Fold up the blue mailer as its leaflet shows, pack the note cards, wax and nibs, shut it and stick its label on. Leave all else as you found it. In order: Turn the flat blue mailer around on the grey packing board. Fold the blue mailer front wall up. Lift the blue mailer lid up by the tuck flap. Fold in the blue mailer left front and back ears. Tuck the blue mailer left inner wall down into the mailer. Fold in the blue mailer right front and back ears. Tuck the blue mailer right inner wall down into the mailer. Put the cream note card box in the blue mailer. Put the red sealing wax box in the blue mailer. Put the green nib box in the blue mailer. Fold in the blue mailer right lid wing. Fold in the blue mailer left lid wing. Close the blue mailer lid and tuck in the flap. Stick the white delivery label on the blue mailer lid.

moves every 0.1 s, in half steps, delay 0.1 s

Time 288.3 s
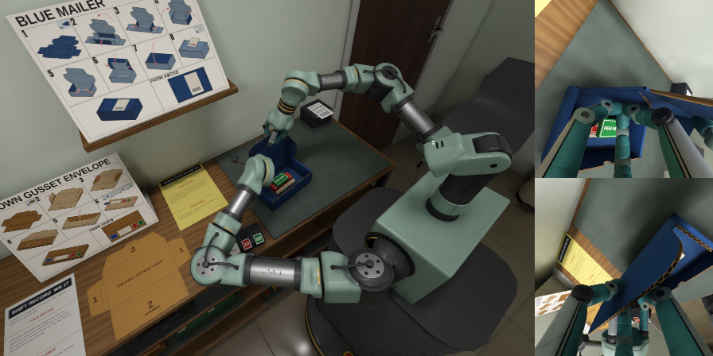C550 R493661426462592500566527430000t500491646i504505645m495504645e585614437 L483680413496570572487429569000t500505645i507494646m494494646e457657309

Lt500486491i480511485m519511485
Lt500507502i504497502m496498502
L502498496500502500500t500506502i502498502m497498502
L505498478501510502500i502498502
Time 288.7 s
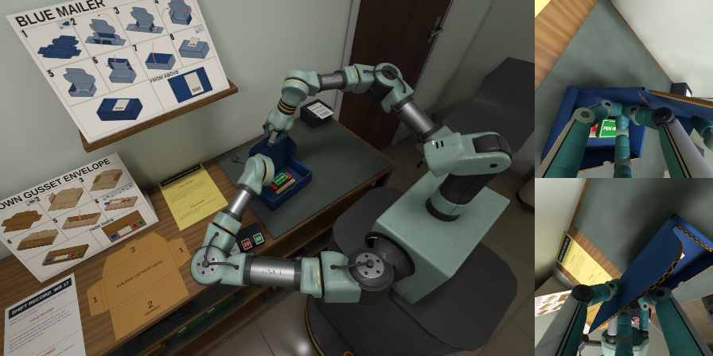C550 R493661426462592500566527430000t500491646i504505645m495504645e585614437 L483680413496570572487429569000t500505644i507494645m495494645e457657310

L506498458501520502500t500504502i500500501m500501501
L500500441500534500500i498502500
L497500436500544500500t500501501m502503500
L511498443500540500500t500504501i497503500m503503500
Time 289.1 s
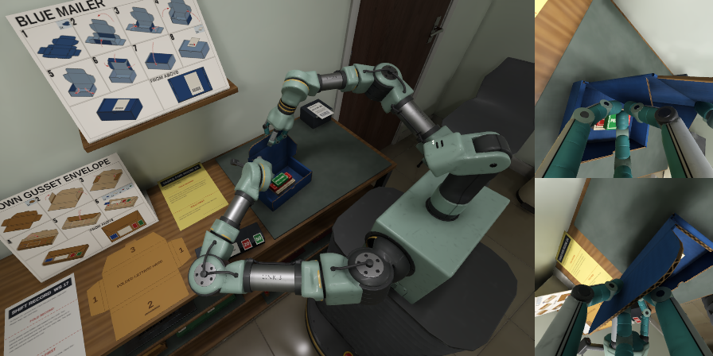C550 R493661426462592500566527430000t500491646i504505645m495504645e585614437 L484680407503569572495428569004t500509645i508493647m493493647e457658302

L534498450500528500500t500492495i487508490m514508490
L553500452500516500500t500479486i473515476m527515476
L553500449499512498500t500472479i466518463m534519463
L537500462t500479486i472514474m527515474
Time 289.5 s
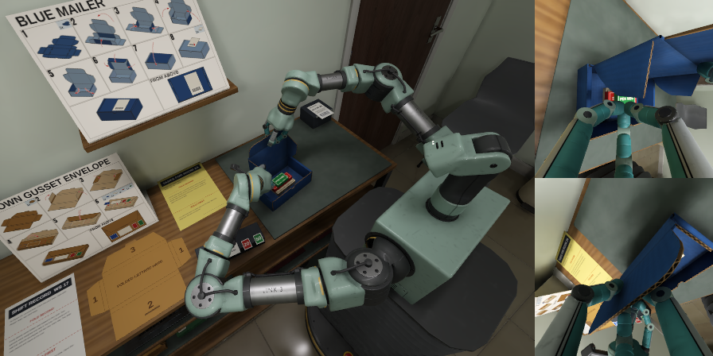C550 R493661426462592500566527430000t500491646i504505645m495504645e585614437 L488680397517569570508428569000t500507644i506497645m495497645e457658292

L519498478t500486491i479511483m520511483
Lt500492495i487507490m513507490
Rt500530478 Lt500498499i495503496m505503496
Lt500503501i501499500m499500500
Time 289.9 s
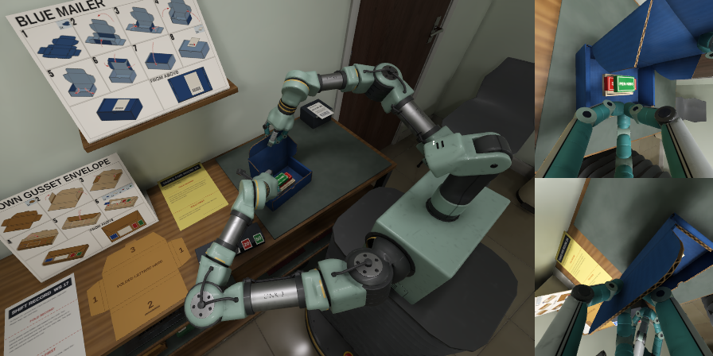C550 R493661426462592500566527430000t500491646i504505645m495504645e585614437 L493680392520569569510428569000t500507644i506497645m495497645e458658288

Lt500503501m499500500
hold
L501498502t500495497i493504495m506504495
Lt500483490i479512483m520512483
Lt500474482i470517469m530517469
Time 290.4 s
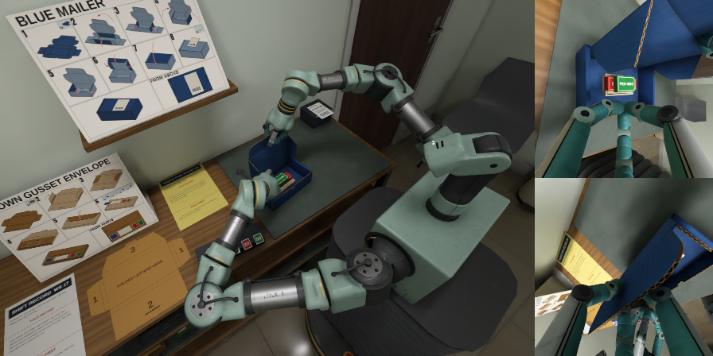C550 R493661426462592500566527430000t500491646i504505645m495504645e585614437 L493680392520569569510428569000t500509644i507497644m494497645e458658288

Lt500480487i475514477m525514477
Lt500486491i482510485m518511485
Lt500493495i490506492m510507492
Lt500499499i498502498m503502498
Lt500504502i503499502m497499502
hold
Lt500502501
Lt500492496i491506494m510505494
Lt500480488i476513481m524513481
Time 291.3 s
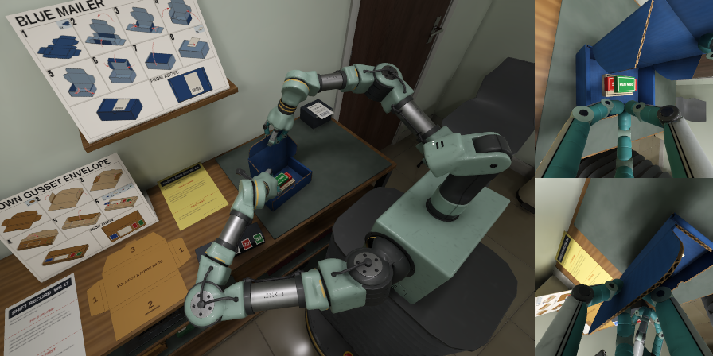C550 R493661426462592500566527430000t500491646i504505645m495504645e585614437 L493680392520569569510428569003t500510645i508497645m492496645e457658289

Lt500474481i469517469m531517469
Lt500481487i476513479m524514479
L491498496497498499500t500486490i481511484m519512484
L452502484488492493500t500500497i495503494m505504494
R505506497504500502500 L406506472476482485500t500525503i521488504m478489504
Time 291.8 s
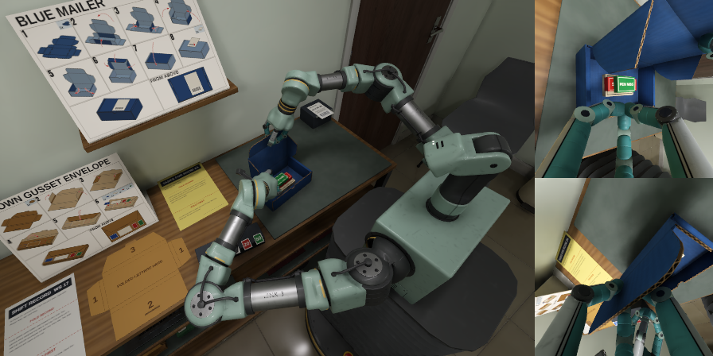C550 R493661426462592500566527430000t500491646i504505645m495504645e585614437 L492680392520570569510428569000t500507643i506498643m495498643e458658288

R519510485512502511500 L377510479462470477500t500533503i537479504m462479504
R533514470521504522500 L376514499451462472500t500534503i535480505m465479505
R546520457528504532500 L393514533443454470500i521488501m479487501
R550526452534502538500 L412518559440450472500t500508500i507495500m493495500
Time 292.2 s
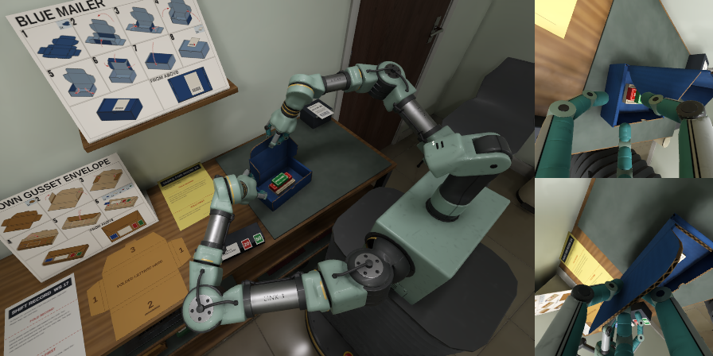C550 R495661424457590506563535431000t500491646i504505645m495504645e589613439 L473683389519579558490443582063t500539646i535482647m465482647e457655288

R550532452535498540500 L425518576437446476500
R547534455534496535500 L432518576439444482500t500499500i499499500m501500500
R538532464526496529500 L439516568445448488500
R530528473521498522500 L447514558452454492500
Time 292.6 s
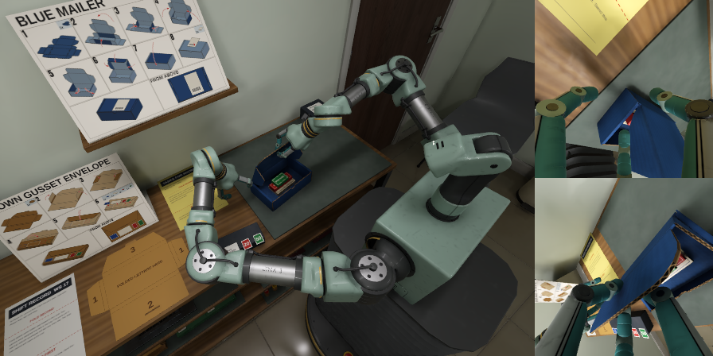C550 R502664416437574522553562442000t500491646i504504645m495504645e597611443 L458687399521593532457480588079t500547646i542477647m458477647e458648312

R525524479514500517500 L454512551459460495500i499500499m501500499
R519518485510500512500 L470506535471472499500
L486500519485484502500t500499500i499500500m501500500
hold
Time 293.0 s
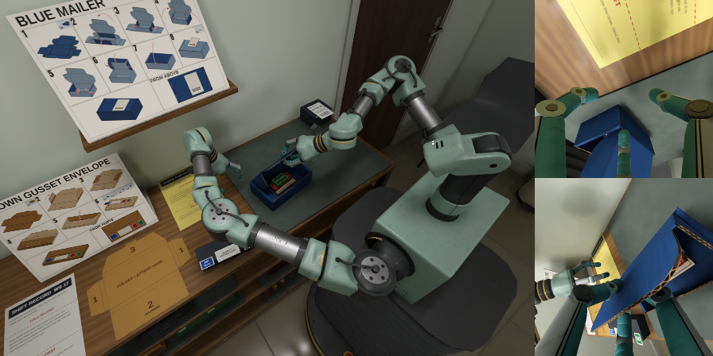C550 R506668412428564529545574450000t500491646i504504645m495504645e596612442 L449689407520597511435504576077t500546646i540477646m460477646e465641336

R503504501 Li499501500m501500500
hold
R504504502t500526482i471482472m529482473 L504498502500500500500
R508506497499500498500t500512494i486491491m514492491 Li499500500
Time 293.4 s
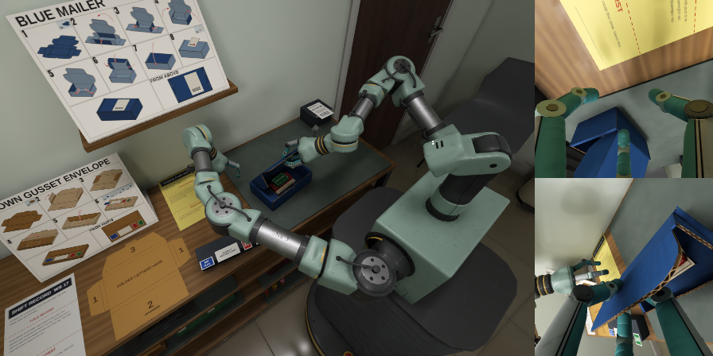C550 R507668411428563530544575450000t500491646i504505645m495504645e596612442 L448689408519598510434505575075t500545646i540477646m461477647e466640337

R512508492496502498500t500499500i501500500m499500500
R519506485494504494500t500498500i502501500m499501500e497494495
R522500479493504493500t500498500i502502500m498502500 L504498500
R532498465492504488500t500498499i502502499m497502500 L529506519499500503500
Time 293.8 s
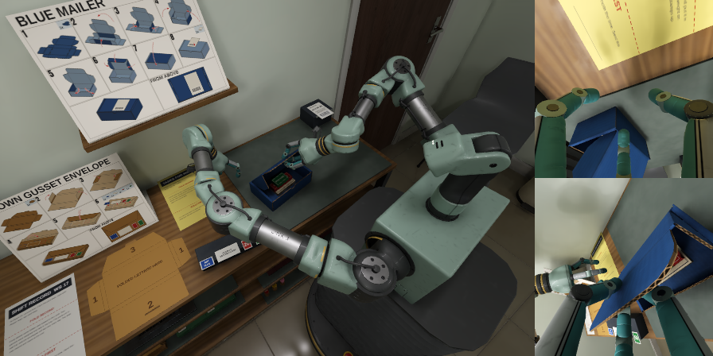C550 R508669410429564529545573449003t500488647i506505646m493505645e596612442 L448690408519598510434505575075t500545646i539477646m461477646e466640338

R543502451490504485500t500491499i510505500m491505501 L560516545496502505500
R551518442484504479500t500485499i514507501m487507501 L587526570492504510500
R551532442482506476500t500486498i513506501m488506501 L596530579489502512500
R545552445480506472500t500491499 L600532579490500514500
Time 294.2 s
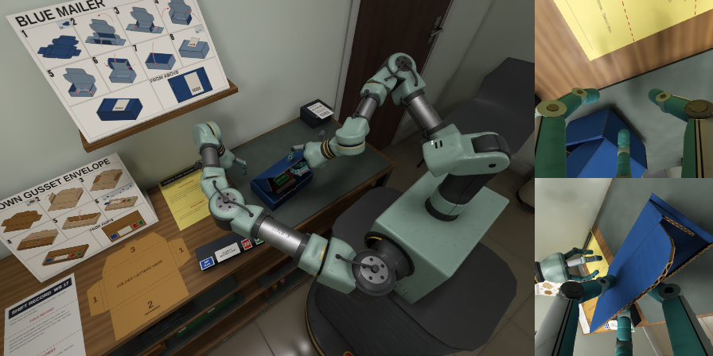C550 R514670403435571527550566444023t500476647i515510646m485509646e594608439 L456692415517598508434505575075t500545646i539477646m461477646e468641343

R541564450481506470500t500496499e462526493 L601534576490500514500
R532574458481506470500t500500499 L602532567490502514500
R526578467481506470500t500503499 L604530559488502515500
R518580477481504474500t500504500 L582522535489500512500
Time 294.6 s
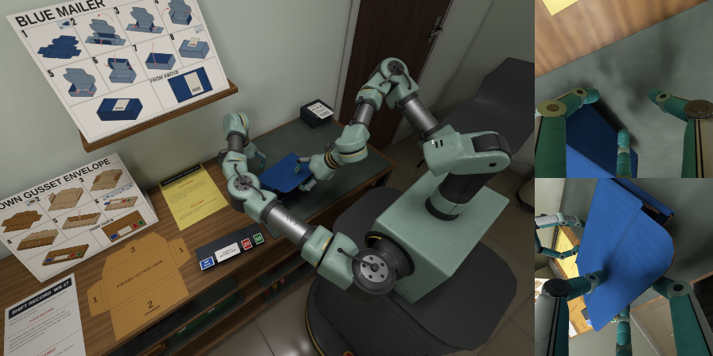C550 R522681394450584520557549435041t500466646i522513646m478513646e588611438 L473699428509600501434505575075t500545646i539477646m461477646e478643358

R514580484482502479500t500501501i499499500m501499500 L551512510
R508568490486500485500t500504499i493496497m507495497 L519504493499500503500
R504554495489500490500t500507498
R499540498495500496500i495497498
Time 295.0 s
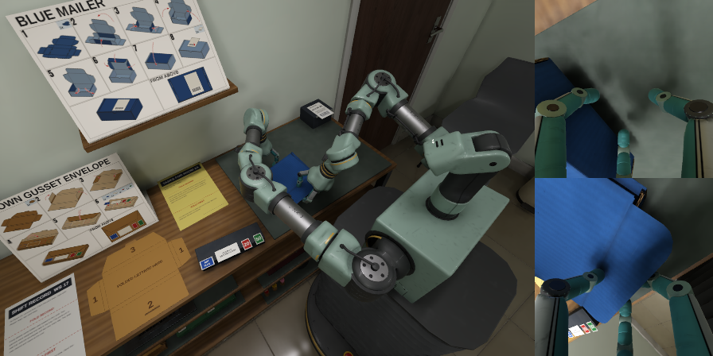C550 R525695391462592512562534429043t500462647i520512646m479515647e583622440 L483702433503600496434505575075t500545646i539477646m461477646e484644364

R496538505498500501500t500507499
R492542510501500502500t500508499i497498499m504494498
R486544516502500499500t500509499m505493497
R484548520501500497500t500510500i496497499m506493497
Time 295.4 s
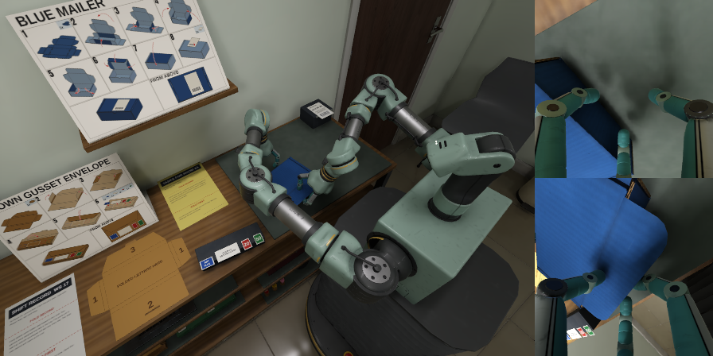C550 R524698391459590513561537430035t500464645i516510644m483514645e583625440 L484701432503600497434504575075t500545646i539477646m461477646e483644364

R482552523498500494500t500510500i496497498m507492496
R485552521t500509501i495496498m507490496
R497502502499500498500
R496500500499500498500t500507502i495495497m507488495
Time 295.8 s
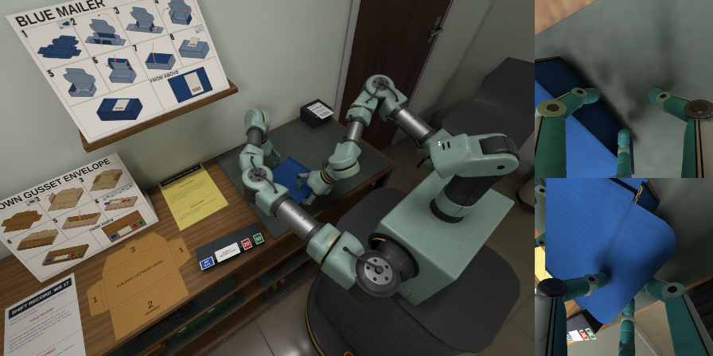C550 R523699392455587518559544432029t500469641i512509643m486516644e582625440 L484701431503600497434504575075t500545646i539477646m461477646e484645364

Rt500509501i495495497m508488495
Ri498498499m505492497
R499508498t500501502i505501503m498496501
R499508498t500499502i507503504m495497502
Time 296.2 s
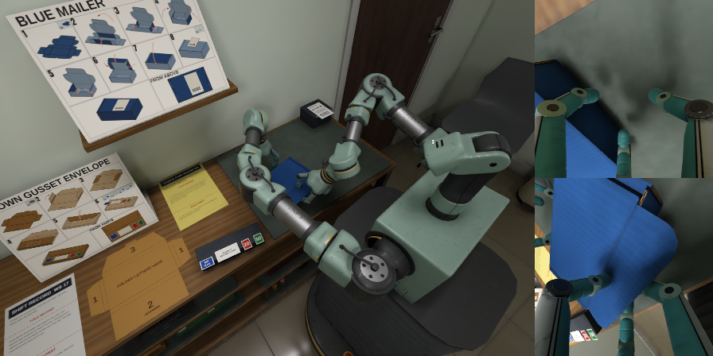C550 R522698393454587519558546433019t500472643i508506641m490511642e581623439 L483702433503600496434505575075t500545646i539477646m461477646e483644364

R497506499i506502502m496497501
R498504501
R498502501
hold
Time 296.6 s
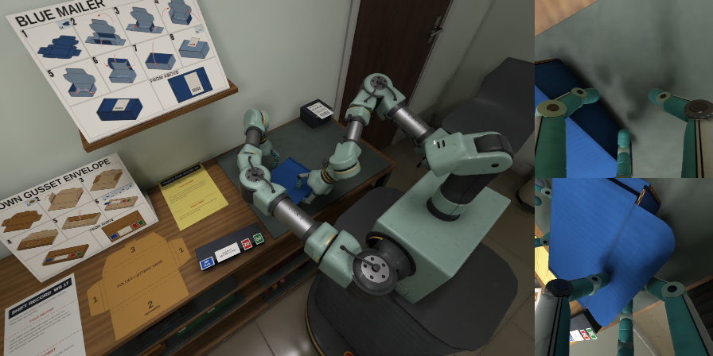C550 R523697392455587519559545433026t500471644i515508644m487512644e581623439 L483702432503600497434505575075t500545646i539477646m461477646e483644364

R500500500
R500498500
R500496500
R503488501493498497500i501501501m498497500 L502498496
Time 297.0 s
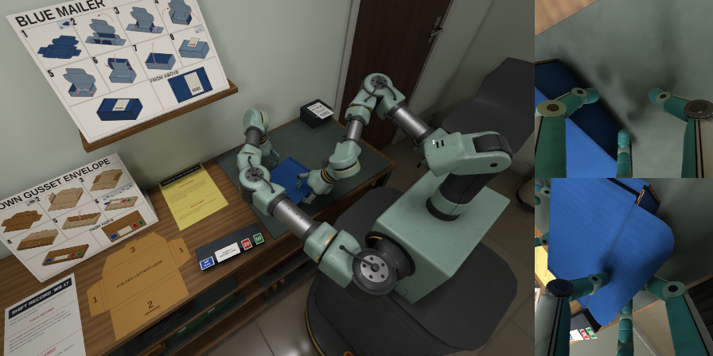C550 R523697392455588518559544433027t500470645i515508644m487512644e582623439 L483702432503600496434505575075t500545646i539477646m461477646e483644363

R507470500486492493500t500500501i505503502m493500501 L504498491500498500500
R510454496484490494500t500499501i510506502m488503502 L506498487
R513446491492492498500t500498501i511507502m488504502 L506498484500496500500
R515446486502496506500i508505501m490503501 L506498484500496500500
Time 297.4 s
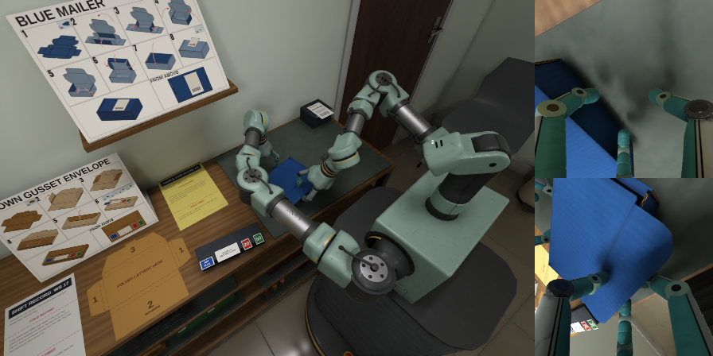C550 R524693392458590510563538432038t500469646i522512646m479514646e586622441 L484702431503600496434505575075t500545646i539477646m461477646e482644362

R511442488510498512500 L505498482500496500500
R506442491514500515500m498501500 L508498483500496500500
R499442498517500515500e509448480 L506498484500496500500
R494448506516500514500m501500500e511450481 L506498487
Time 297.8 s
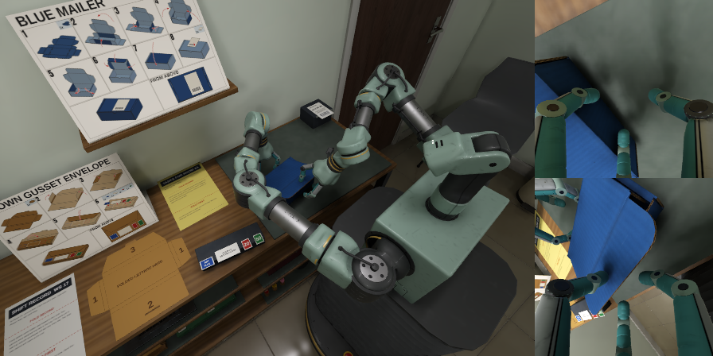C550 R525683390451586515561546436048t500468647i527516646m472516647e588615440 L484702428503600497432505573075t500545646i539477646m461477646e480645360

R488452515516500514500e513462487
R490464514512500511500e511478495
R494478509e507492500
Lm501499500
